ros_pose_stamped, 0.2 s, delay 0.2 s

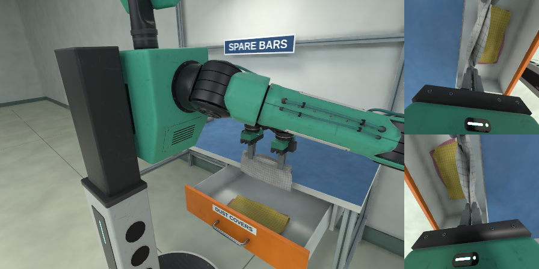R 429 -275 884, 0 0 -100, 100 -1 0, 4. L 433 -136 885, -1 0 -100, -100 1 1, 3. Base. Camera -336 -596 1332, 66 66 -36, 69 -72 -5
right_pose: {position: {x: 0.4286, y: -0.2750, z: 0.8845}, orientation: {x: -0.711, y: -0.703, z: 0.001, w: 0.003}}
right_gripper: {position: 0.0039}
left_pose: {position: {x: 0.4327, y: -0.1360, z: 0.8851}, orientation: {x: 0.705, y: -0.709, z: -0.004, w: 0.002}}
left_gripper: {position: 0.0034}
base: {forward: 0.0000, left: 0.0000, turn_left: 0.000}

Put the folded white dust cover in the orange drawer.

right_pose: {position: {x: 0.4264, y: -0.2773, z: 0.8510}, orientation: {x: -0.712, y: -0.703, z: 0.000, w: 0.002}}
right_gripper: {position: 0.0000}
left_pose: {position: {x: 0.4302, y: -0.1371, z: 0.8521}, orientation: {x: 0.704, y: -0.710, z: -0.003, w: 0.002}}
left_gripper: {position: 0.0000}
base: {forward: 0.0000, left: 0.0001, turn_left: 0.000}
